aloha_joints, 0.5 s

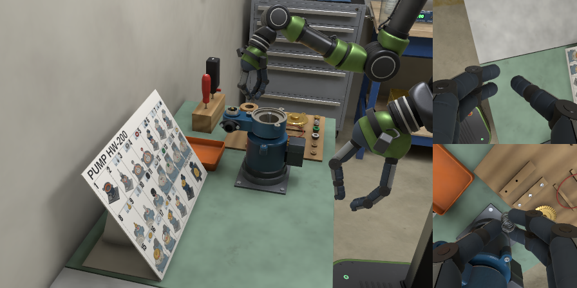R joints -1 10 107 24 -84 145, 560 -169 189, 0 0 -100, -76 -65 0, 5, tips 0 -11 145, 12 12 147, -12 11 146. L joints 49 -6 138 43 -92 115, 399 457 293, 34 25 -91, 87 -45 20, 13, tips 0 15 145, 12 -14 147, -12 -15 147. Torso joints 723. Base. Camera 590 1042 740, 5 -85 -52, -100 -7 2
[0.863, -0.103, 2.415, 0.754, -1.612, 2.011, 0.10, 0.000, 0.015, 0.145, 0.012, -0.014, 0.147, -0.012, -0.015, 0.147, -0.016, 0.173, 1.864, 0.420, -1.471, 2.532, 0.04, 0.000, -0.011, 0.145, 0.012, 0.012, 0.147, -0.012, 0.011, 0.146, 0.723, 0.000, 0.000, 0.000]

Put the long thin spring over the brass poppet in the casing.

[0.864, -0.104, 2.415, 0.756, -1.613, 2.011, 0.10, 0.000, 0.015, 0.144, 0.012, -0.014, 0.147, -0.012, -0.016, 0.147, -0.239, 0.384, 1.743, 0.294, -1.486, 2.749, 0.01, 0.000, -0.010, 0.145, 0.012, 0.009, 0.146, -0.012, 0.009, 0.146, 0.723, 0.000, 0.000, 0.000]
